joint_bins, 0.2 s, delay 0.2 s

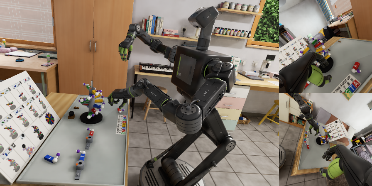R joints 97 90 -69 118 112 -79 -13, 359 -333 308, 0 0 -100, 71 70 -1, 32, tips 15 23 124, 24 70 126, 6 70 125, -10 40 66, -21 39 60. L joints 64 32 -80 114 29 -56 61, 473 -31 108, 15 -27 -95, -82 50 -27, 32, tips 16 -23 124, 23 -70 126, 7 -70 125, -10 -40 66, -21 -39 60. Torso joints 390. Base. Camera 667 835 547, -32 -87 -37, -95 30 11

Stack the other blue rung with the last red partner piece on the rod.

128 128 128 129 128 128 129 85 128 128 128 128 128 128 128 128 128 128 128 128 128 128 128 131 81 121 92 136 87 161 85 128 128 128 128 128 128 128 128 128 128 128 128 128 128 128 129 128 128 128
